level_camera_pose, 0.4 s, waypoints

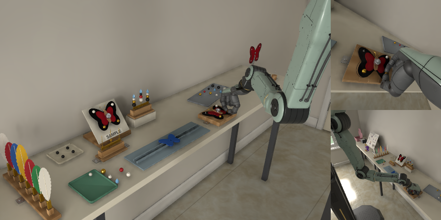R 317 672 1322, 0 100 0, -41 0 91, 0, tips 22 42 128, 24 69 131, 8 52 81, -13 50 73. Base. Camera 694, 1 45 89, 100 -3 0
R579668581500600500459500591000t500500500i500500500m500500500r500500500 B500500500

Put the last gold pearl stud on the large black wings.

R579667581500600500459501591003t500498500i499503500
